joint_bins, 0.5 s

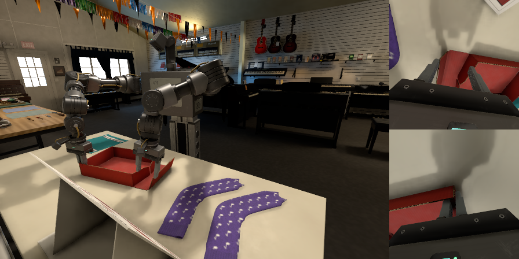R joints 98 17 -118 78 -67 12 -30, 597 -188 841, 1 -1 -100, 4 -100 1, 9. L joints 102 23 -117 88 -57 16 -20, 580 165 878, 1 -20 -98, 4 -98 20, 70. Torso joints 689. Base. Camera 1098 591 1254, -88 -37 -30, -38 92 -2

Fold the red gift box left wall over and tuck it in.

128 128 128 128 128 128 128 0 129 126 132 128 128 129 131 161 128 128 128 128
